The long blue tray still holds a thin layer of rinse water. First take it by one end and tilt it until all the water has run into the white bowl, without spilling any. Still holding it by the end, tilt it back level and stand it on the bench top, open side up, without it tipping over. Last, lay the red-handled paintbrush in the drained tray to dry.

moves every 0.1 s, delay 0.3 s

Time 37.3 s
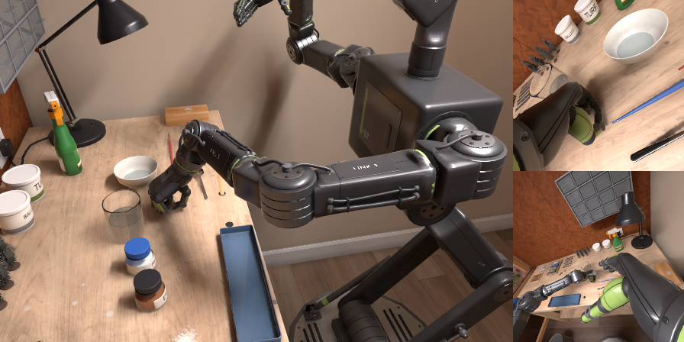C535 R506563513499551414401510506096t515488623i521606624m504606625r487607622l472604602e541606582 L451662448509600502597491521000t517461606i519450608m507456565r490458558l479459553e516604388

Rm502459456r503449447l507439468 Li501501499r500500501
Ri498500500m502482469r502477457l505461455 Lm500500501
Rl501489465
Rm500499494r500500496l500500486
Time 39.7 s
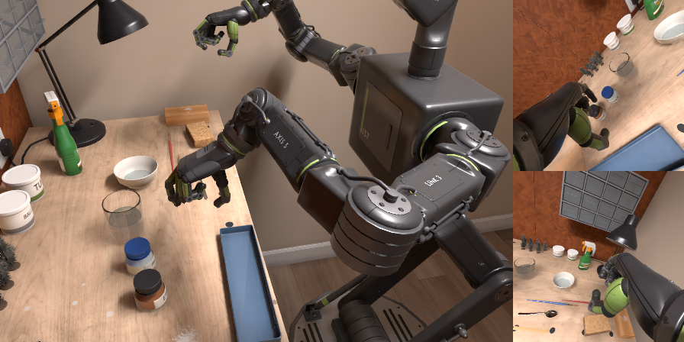C535 R472590515464588469407465506015t517525607i517567608m506543574r490540566l478539559e541604582 L475623405489598486599512507039t515491615i515416617m506456574r490459566l479461559e538585347

R470535498515499500500i500501500 L517482455495504505500
R470538499512498495500 L516482455495504505500
R472540500509497491500 L517481455495504506500
R476539500506497488500 L518481455495504506500
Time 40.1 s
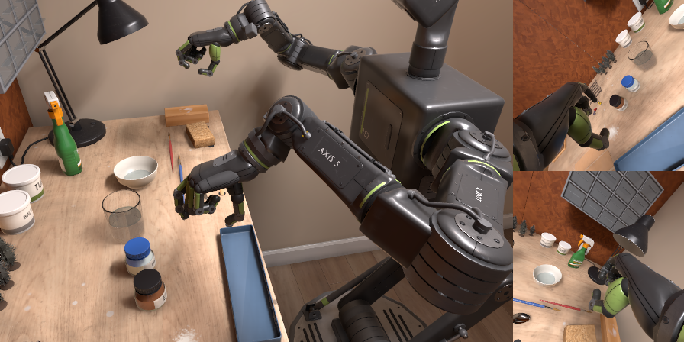C535 R459603515459591491409459496012t517527606i517566607m506543574r490540566l478539559e534610578 L482615385480596479598521500039t515490615i515416617m506456574r490459566l479461559e557584333

R481537500504496485500r500500499 L517481455495504505500
R483534501502496484500 L517482456495504505500
R483533501501496483500 L517481455495504506500
R483533501501496483500 L516481455495504506500
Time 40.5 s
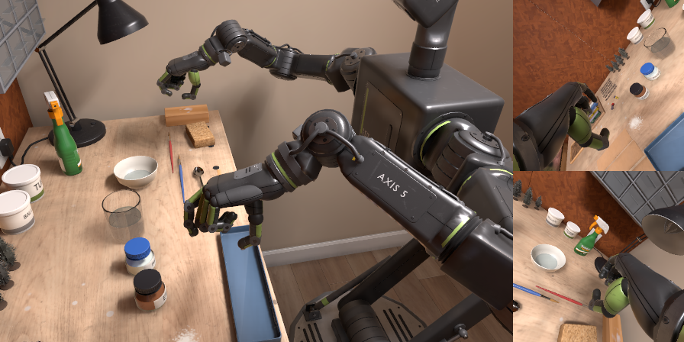C535 R448622515474597501404475487013t517527606i518566607m506543574r490540567l478539559e527617572 L488607364470592473595529492039t515490615i515416617m506456574r490459566l479461559e578588325

R484534500501497484500 L516482457495504505500
R488532500501498488500 L514485463496504505500
R494528501500498494500 L512487470497503504500
R498523501500499497500 L510490478497502503500
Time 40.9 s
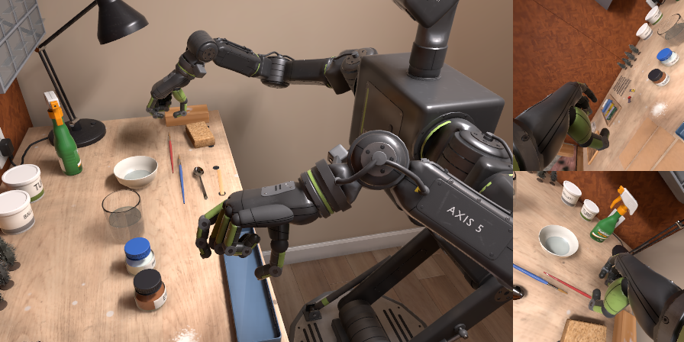C535 R440640516504600502402504480013t517527606i518566607m506543574r490540566l478539559e517621562 L496598342460586468592536482039t515490615i515416617m506456574r490459566l479461559e601595323

R500515501 L507492487498501502500
R501508501 L503496493
L501498498
hold
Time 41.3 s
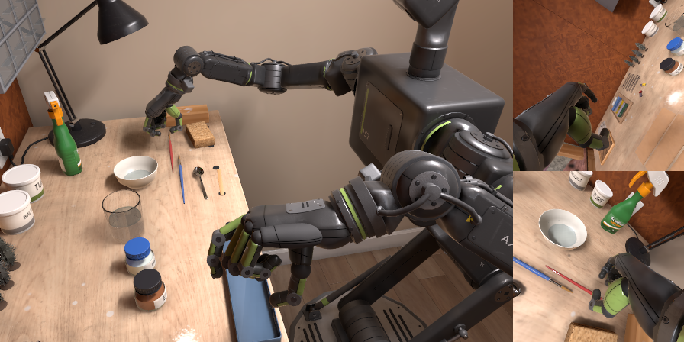C535 R439650516511599502403511478013t517527606i518566607m506543574r490540566l478539559e517624560 L499594332455583467589539478039t515490615i515416617m506456574r490459566l479461559e607597323

hold
hold
hold
hold
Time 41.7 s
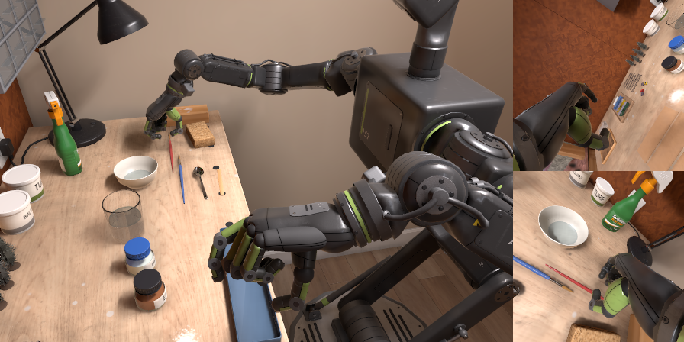C535 R439651516511599502403511479013t517527606i518566607m506543574r490540566l478539559e517625560 L500594330455583466589539478039t515490615i515416617m506456574r490459566l479461559e608597323

R501498501 L501499502
hold
R501498501
hold
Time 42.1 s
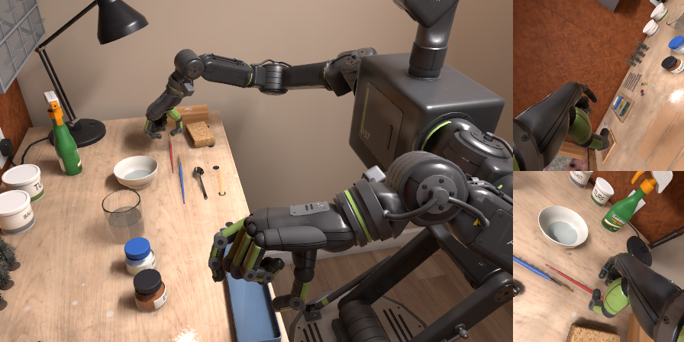C535 R439651516511599502403511479013t517527606i518566607m506543574r490540566l478539559e517625560 L500594331455583466589540478039t515490615i515416617m506456574r490459566l479461559e608597323

hold
R502500502500500501500
R502503503499500503500
R504508506499501505500
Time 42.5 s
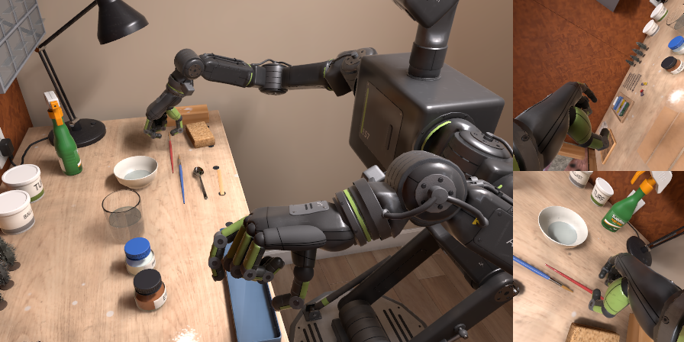C535 R439651516511599502403511479013t517527606i518566607m506543574r490540566l478539559e517624560 L500594331455583466589539478039t515490615i515416617m506456574r490459566l479461559e608597323

R505512508499501506500
R504515508498500506500
R503517506498500504500e514502511 L501498501
R502515503499500502500
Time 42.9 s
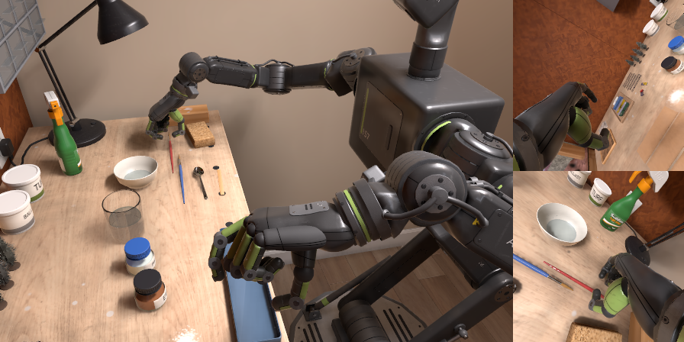C535 R440654518504600501402504479013t517527606i518566607m506543574r490540566l478539559e522626564 L500594331455583466589539478039t515490615i515416617m506456574r490459566l479461559e608597323

R501512501
R501509501
R501505500
R501502500
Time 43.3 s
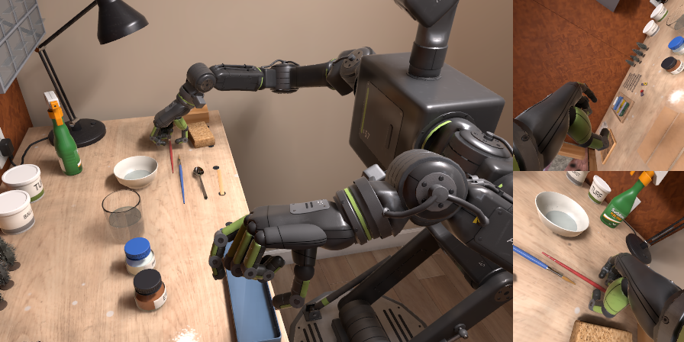C535 R440661520500600500402500479013t517527606i518566607m506543574r490540566l478539559e526627567 L500594331455583466589539478039t515490615i515416617m506456574r490459566l479461559e608597323

hold
hold
hold
R500500501
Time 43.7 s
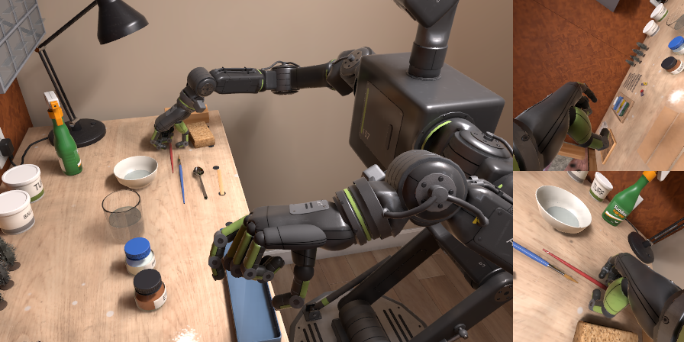C535 R440663520500600500402500479013t517527606i518566607m506543574r490540566l478539559e526628567 L500594331455583466589539478039t515490615i515416617m506456574r490459566l479461559e608597323

R500501501
R501501500
hold
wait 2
R501500500
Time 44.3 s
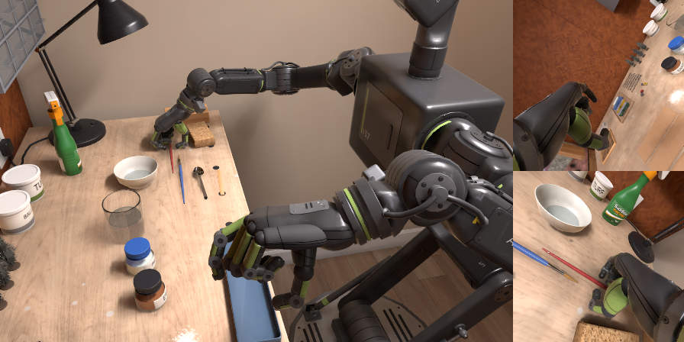C535 R440664520500600500402500479013t517527606i518566607m506543574r490540566l478539559e526628567 L500594331455583466589539478039t515490615i515416617m506456574r490459566l479461559e608597323

R501502500
hold
hold
hold
R500500501
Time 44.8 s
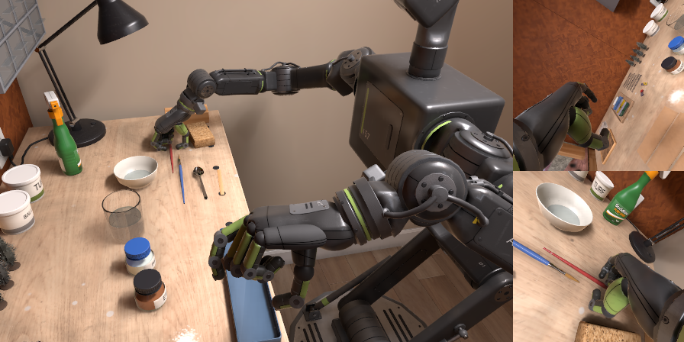C535 R440664520500600500402500479013t517527606i518566607m506543574r490540566l478539559e526628567 L500594331455583466589539478039t515490615i515416617m506456574r490459566l479461559e608597323

R500502501
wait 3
R501501501t500505501i500496501
R501500501t500505500
Ri500495500
Ri500495500
R501500500t500501500i500495500
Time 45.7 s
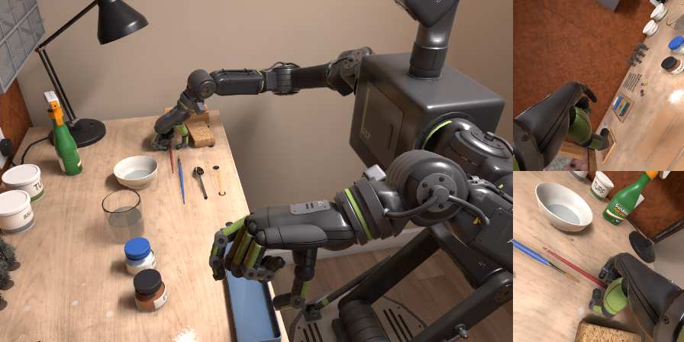C535 R440664520500600500402500479010t517529607i518565608m506543574r490540566l478539559e526628567 L500594331455583466589540478039t515490615i515416617m506456574r490459566l479461559e608597323

Rt500498500i500495500
Rt500496500i500495500
Ri500495500
Ri500495500
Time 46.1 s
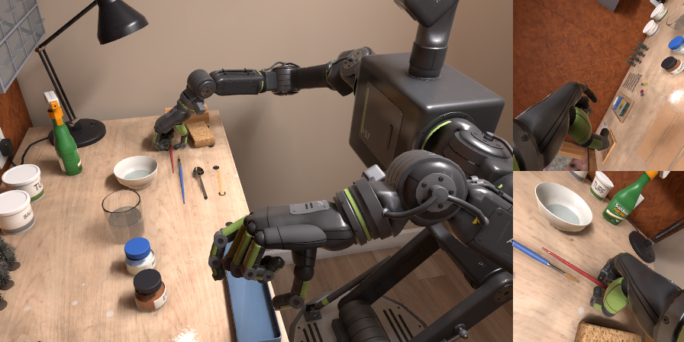C535 R440664520500600500402500479004t517532606i518559608m506543574r490540566l478539559e526628567 L500594331455583466589539478039t515490615i515416617m506456574r490459566l479461559e608597323

Ri500495500
Rt500502500i500499500
R501500501t501505499i501498499m500500498r500500498l501501499
Ri501498498m500500497r500500497l501501497
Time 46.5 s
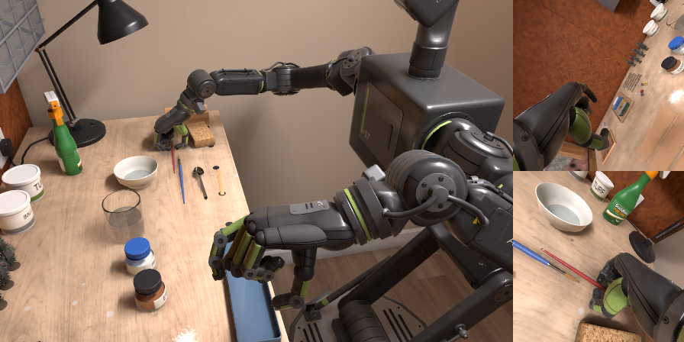C535 R440664520500600500402500479005t517529606i519554608m506543574r490540566l478539559e526628567 L500594331455583466589539478039t515490615i515416617m506456574r490459566l479461559e608597323

Rt500504499i500497499m500500497r500500497
Rt500503499i500497499m500500497r500500497l500500498
Rm500500497r500500497l500500498
Rm500500497l500500498
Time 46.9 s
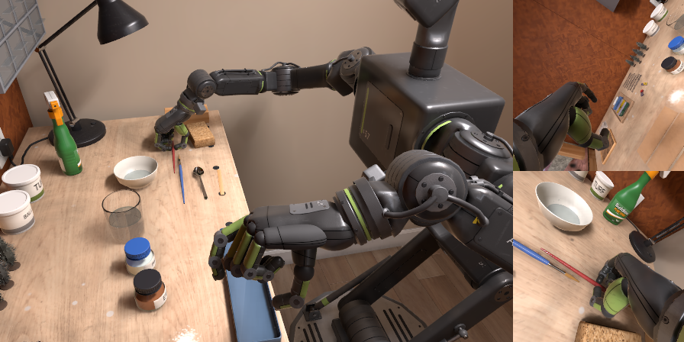C535 R440665520500600500402500479000t518533606i520552607m506543572r490540564l479540557e526628567 L500594331455583466589539478039t515490615i515416617m506456574r490459566l479461559e608597323

Rm500500497r500500497l501501498
Ri501496498m500500497r500501498l501501498
R500496501
R500492501m500501498r500501499l500501498
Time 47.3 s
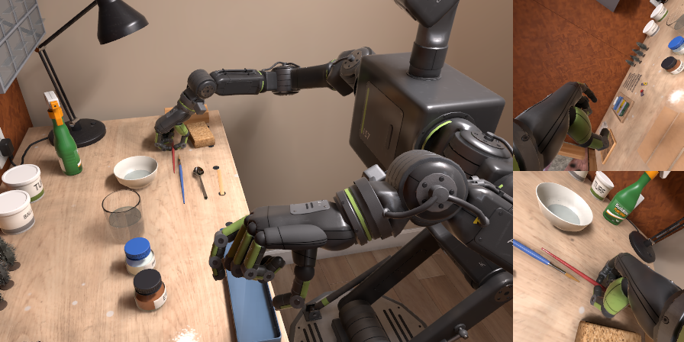C535 R440664520500600500402500479000t518534606i519552607m506543568r490540560l479540554e526628567 L500594331455583466589540478039t515490615i515416617m506456574r490459566l479461559e608597323

R501488500
R501487500
R501485500r500501499
R501483501
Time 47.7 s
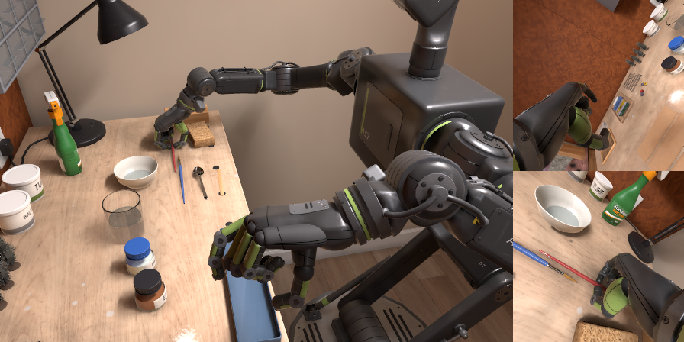C535 R440663520500600500402500479000t518534606i520552608m506544565r490541559l479541552e526628567 L500594331455583466589539478039t515490615i515416617m506456574r490459566l479461559e608597323

R501485501
R501487500
R501492500
hold
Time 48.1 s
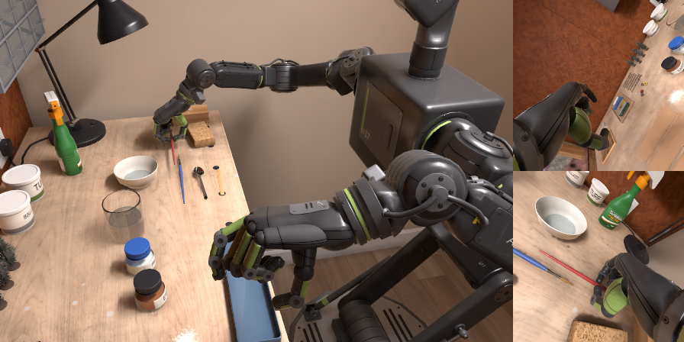C535 R440656520500600500402500479000t518534606i520552608m506544565r490542558l479541552e525626567 L500594331455583466589539478039t515490615i515416617m506456574r490459566l479461559e608597323

hold
R502498497500500501500
R505497492499500502500
R510494484498501503500
R513492477498501505500
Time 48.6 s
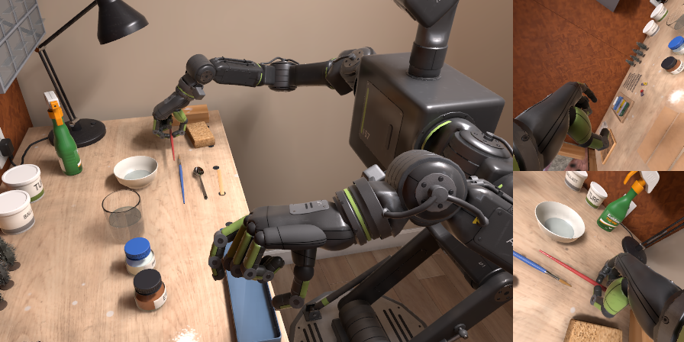C535 R440654520500600500402500479000t518534606i520552608m506544565r490542558l479541552e525625567 L500594331455583466589539478039t515490615i515416617m506456574r490459566l479461559e608597323

R518490468497500506500
R521487462496500507500
R522486458496501508500
R523487456496501507500
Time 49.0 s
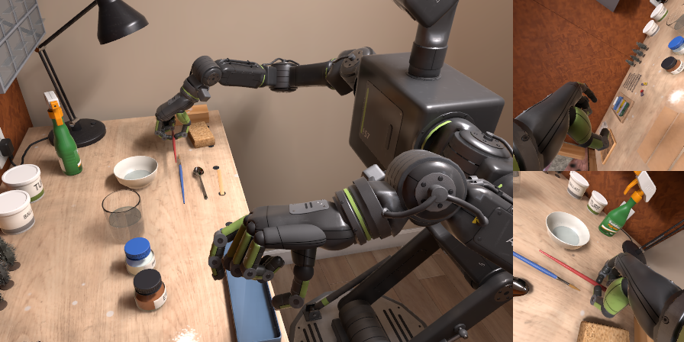C535 R443652513495600498402495480000t518534606i520552608m506544565r490542558l479541552e525626567 L500594331455583466589539478039t515490615i515416617m506456574r490459566l479461559e608597323

R524487456495500507500
R523487456496500507500
R522488457497501507500e482511473
R523488456497501506500e480510468
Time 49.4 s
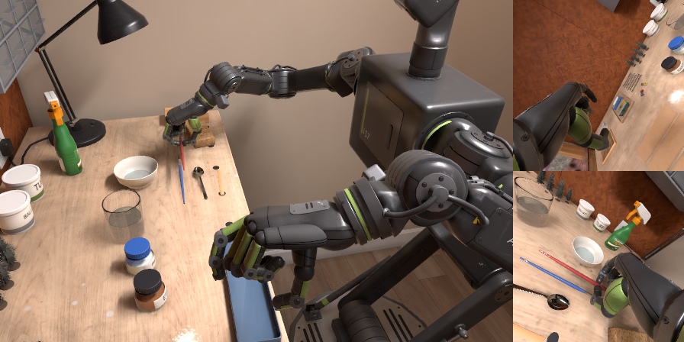C535 R452646494484598492403482482000t518534606i520552608m506544565r490542558l479541552e523630563 L500594331455583466589539478039t515490615i515416617m506456574r490459566l479461559e608597323

R523490456498500504500e480511461
R522492454499500502500e478507455
R522494454500501501500
R522495455501501500500
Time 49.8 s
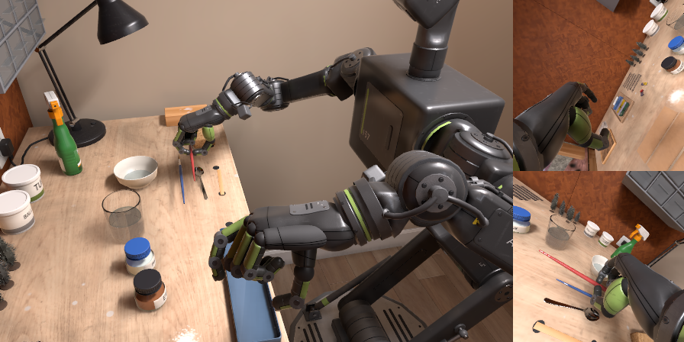C535 R462640471472595487406470484000t518534606i520552608m506544565r490542558l479541552e513637546 L500594331455583466589539478039t515490615i515416617m506456574r490459566l479461559e608597323

R522497455502500498500
R521498455502501497500
R521499455503501496500e490492444
R522500454504500494500e489480448
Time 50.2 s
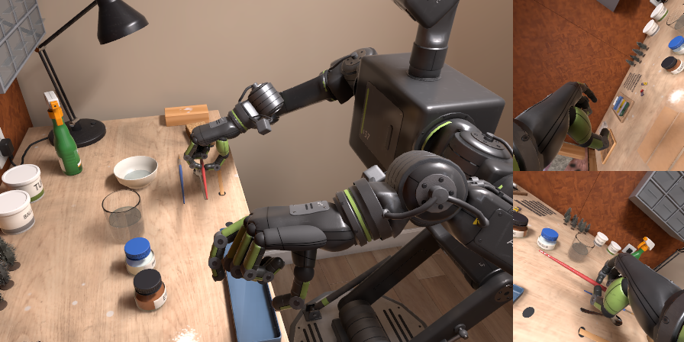C535 R472638450471595488406470485000t518534606i520552608m506544565r490542558l479541552e505638523 L500594331455583466589539478039t515490615i515416617m506456574r490459566l479461559e608597323

R521502454505500493500e489470452
R521503454505501492500e491464454
R521504455505501492500e496463454
R521504455505501492500e501463454
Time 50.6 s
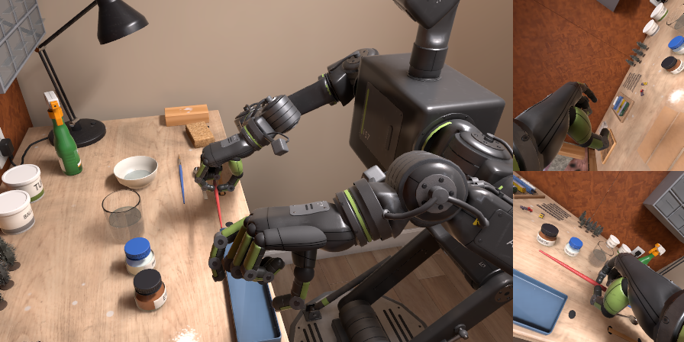C535 R480638432477597492404476485000t518534606i520552608m506544565r490542558l479541552e501634505 L500594331455583466589539478039t515490615i515416617m506456574r490459566l479461559e608597323

R521504455505501491500e506463454
R519504459505501492500e511468457
R514509469503500494500e511478468
R509515481502500496500e508488481
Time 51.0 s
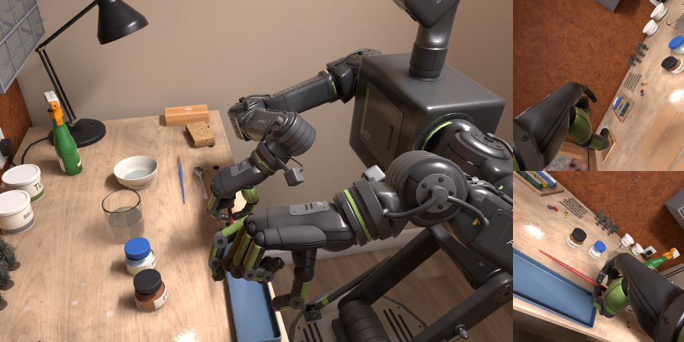C535 R489641411489599501402489485000t518534606i520552608m506544565r490542558l479541552e499618485 L500594331455583466589539478039t515490615i515416617m506456574r490459566l479461559e608597323

R505514492e504496492
R502509499e501498498
R500504502e500498499
hold
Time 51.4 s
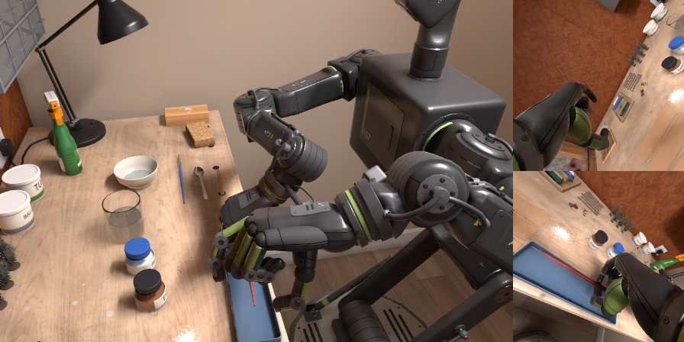C535 R495645397498600508401499486000t518534606i520552608m506544565r490542558l479541552e503608471 L500594331455583467589540478039t515490615i515416617m506456574r490459566l479461559e608597323

hold
hold
R501502502
R502506502t500501500i501495497e500496499
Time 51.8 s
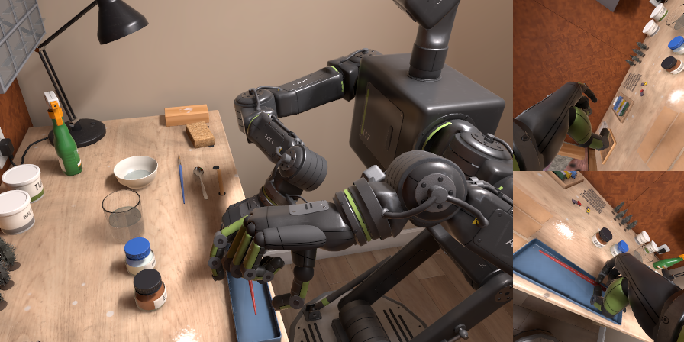C535 R496648396499600508401500486000t518534606i520552608m506544565r490542558l479541552e503607471 L500594331455583466589539478039t515490615i515416617m506456574r490459566l479461559e608597323

R503512502e499493501
R503516502e500495499
R502518503e500503501
R502516502e501507500
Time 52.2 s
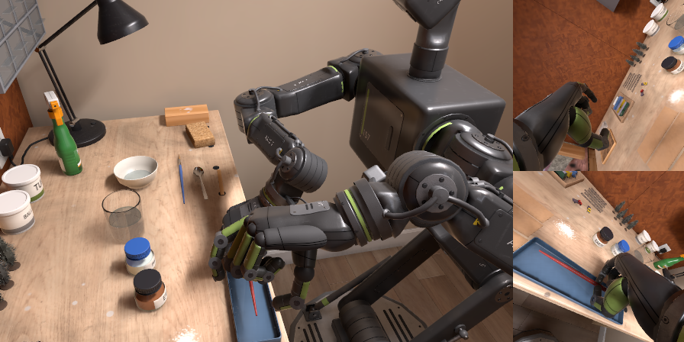C535 R496650396498600507401499486000t518534606i520552608m506544565r490542558l479541552e503606471 L500594331455583467589540478039t515490615i515416617m506456574r490459566l479461559e608597323

R501512501
R501507501
hold
R501500501
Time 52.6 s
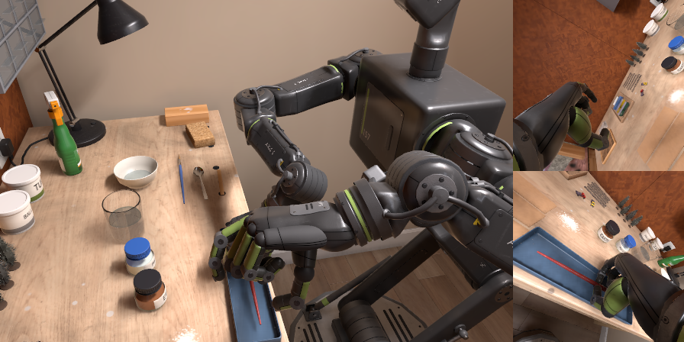C535 R496657397498600507401499486000t518534607i520552608m506544565r490542558l479541552e502607472 L500594331455583467589540478039t515490615i515416617m506456574r490459566l479461559e608597323

hold
hold
Ri500497498
Rt500500499i500499500
Rt500499500i500501500
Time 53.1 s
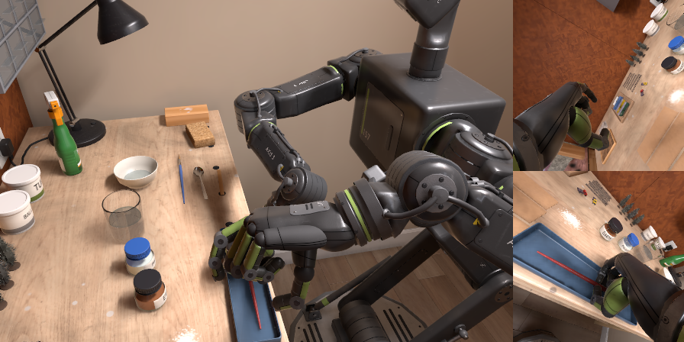C535 R496660397498600507401499486000t518534607i520552608m506544565r490542558l479541552e503609472 L500594331455583467589540478039t515490615i515416617m506456574r490459566l479461559e608597323

Rt500496500i500503500
Rt500495500i500505499
Ri500505500
Rt500501500i499506500m500499504r500499503l500498502
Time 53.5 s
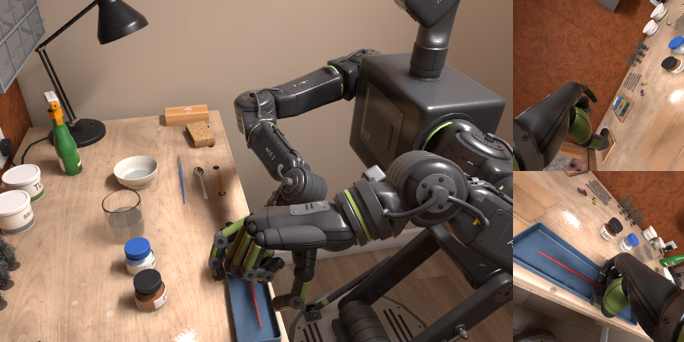C535 R496660397498600507401499486002t518532607i520554608m506544565r490542558l479541552e503609472 L500594331455583467589540478039t515490615i515416617m506456574r490459566l479461559e608597323

hold
hold
R501495501t500501500i499501500m500500503r500500502l500500503
R501490501m500500504r500500503l500500503
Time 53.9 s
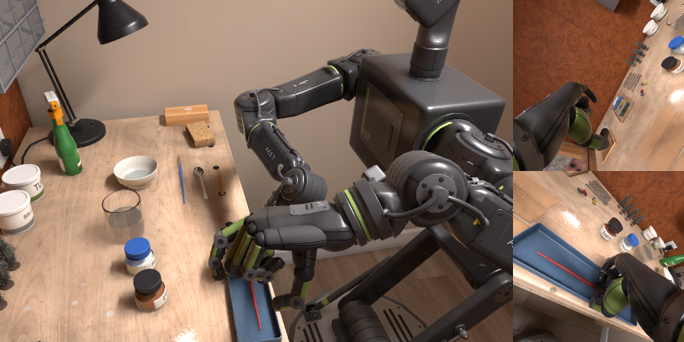C535 R496660397498600507401499486006t518531607i519561608m506543568r490541560l478540553e503609472 L500594331455583467589540478039t515490615i515416617m506456574r490459566l479461559e608597323

R501483502m500500504r499501503l500500503
R501478502m500500503r500500502l501500504
R500481501r500500502l501499502e500487498
R501488501l500500502e500485498
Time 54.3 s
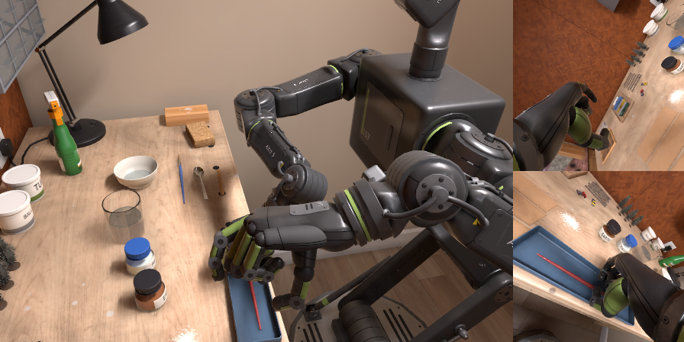C535 R497657397498600507401500486006t518532607i518561608m506543572r490541562l478540556e503608472 L500594331455583467589540478039t515490615i515416617m506456574r490459566l479461559e608597323

R501494501r500500502l500500501e501492497
R501497501r500499501
Rr500499501
hold
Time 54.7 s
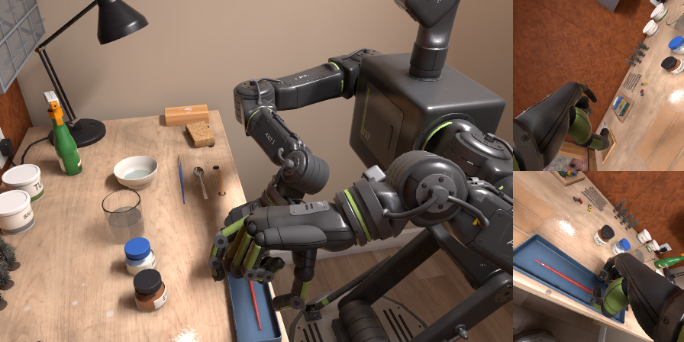C535 R497650397498600507401499486006t518532607i518562608m506543574r490541565l479539559e502602472 L500594331455583467589539478039t515490615i515416617m506456574r490459566l479461559e608597323

R501498502t499494500i499506500
R501492502t498484502i497518502
R501486501498500501500t497480509i497519508e499487499
R501479502494500504500t497486507e497479506
R502474504490500507500t498493504i499507505e495480511
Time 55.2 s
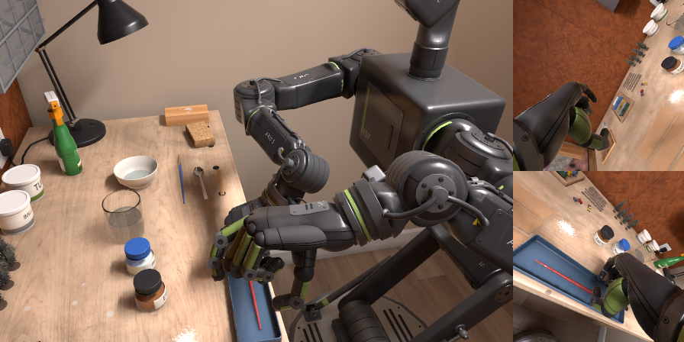C535 R497650397498600507401500486007t518531607i518563608m506543574r490540566l479539560e502602472 L500594331455583467589539478039t515490615i515416617m506456574r490459566l479461559e608597323

R503472504487500508500t500496502e495485512
R503472504485500509500i500502501e495488513
R502473504485500509500e496484513
R502474503486500509500e498479511
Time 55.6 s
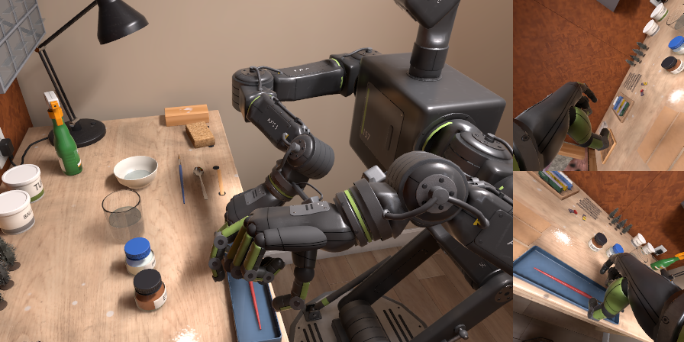C535 R497642397492600499401492486036t514512614i515582616m506543574r490540566l479539560e501595475 L500594331455583467589540478039t515490615i515416617m506456574r490459566l479461559e608597323

R502476503487500509500e499485508
R502479503488500508500e499493506
R502484503491500506500e499495505
R501490503494500504500
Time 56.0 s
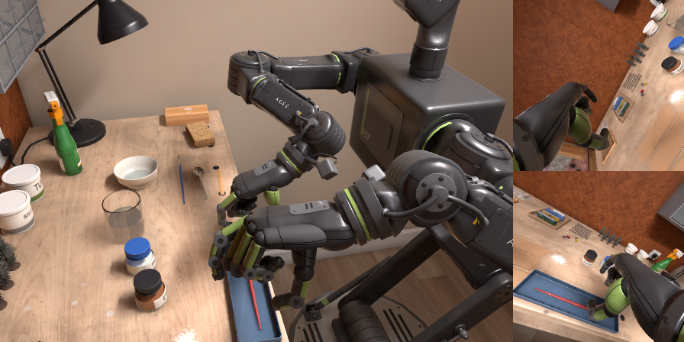C535 R497630397478595477404475489040t515509616i515584617m506543574r490540566l479539560e499587481 L500594331455583467589540478039t515490615i515416617m506456574r490459566l479461559e608597323

hold
R501498501
hold
hold
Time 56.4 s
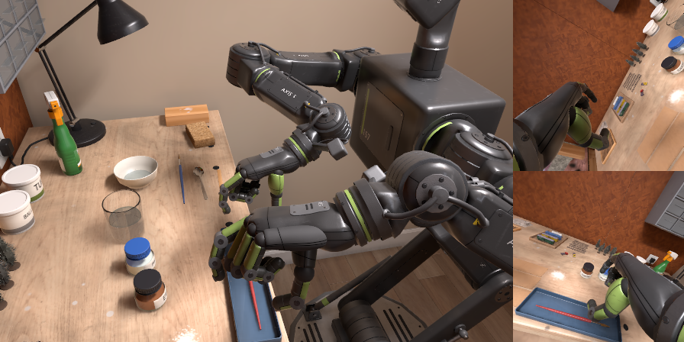C535 R497622397469588464407465494040t515509616i515584617m506543574r490540566l479539560e498585484 L500594331455583467589539478039t515490615i515416617m506456574r490459566l479461559e608597323

hold
hold
hold
hold
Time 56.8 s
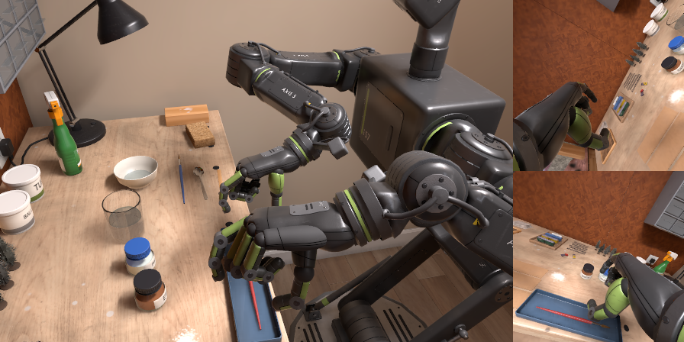C535 R497622397469588463407465494040t515509616i515584617m506543574r490540566l479539560e498585484 L500594331455583467589540478039t515490615i515416617m506456574r490459566l479461559e608597323

hold
hold
hold
hold
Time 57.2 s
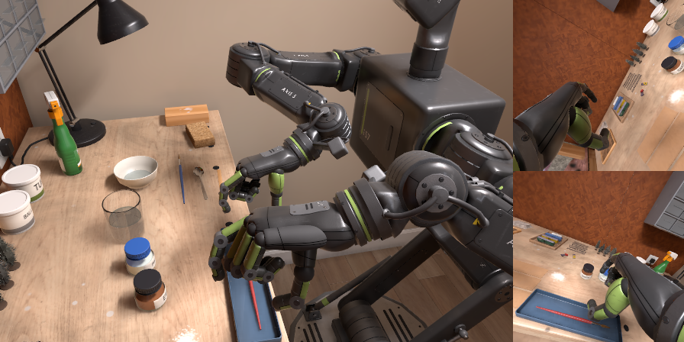C535 R497622397469588463407465494040t515509616i515584617m506543574r490540566l479539560e498585484 L500594331455583467589540478039t515490615i515416617m506456574r490459566l479461559e608597323

done
